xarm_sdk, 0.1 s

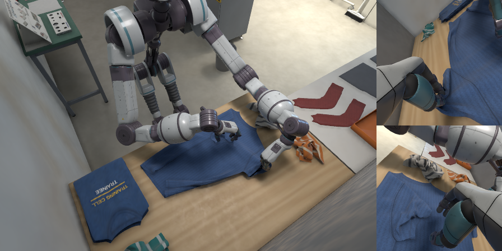R 625 32 904, 0 -1 -100, 38 93 -1, 52, tips 21 22 154, 30 94 155, 6 94 155. L 856 114 883, 11 2 -99, -9 100 1, 0, tips 21 -47 154, 29 -65 155, 5 -61 155. Base. Camera 1043 -495 1971, -46 32 -83, 57 82 0
right.set_servo_cartesian([624.9, 32.2, 904.3, -179.6, -0.1, 158.0])
right.set_gripper_position(373)
right.move_thumb(21.0, 21.6, 153.6)
right.move_index(29.7, 94.3, 154.6)
right.move_middle(5.6, 94.2, 154.6)
left.set_servo_cartesian([856.0, 114.4, 882.6, 179.6, 6.2, -174.7])
left.set_gripper_position(0)
left.move_thumb(20.6, -47.3, 153.8)
left.move_index(29.4, -64.9, 155.5)
left.move_middle(5.1, -61.0, 154.7)
base.move(0.0, 0.0, 0.0)

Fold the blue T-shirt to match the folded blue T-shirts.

right.set_servo_cartesian([627.5, 68.1, 891.3, -180.1, 0.1, 163.5])
right.set_gripper_position(376)
right.move_thumb(21.1, 21.3, 153.6)
right.move_index(29.6, 94.0, 154.7)
right.move_middle(5.8, 93.8, 154.2)
left.set_servo_cartesian([856.0, 114.5, 882.5, 179.7, 6.2, -174.7])
left.move_thumb(24.4, -78.8, 140.9)
left.move_index(28.6, -42.3, 145.5)
left.move_middle(6.8, -51.4, 149.3)
base.move(0.1, 0.0, 0.0)
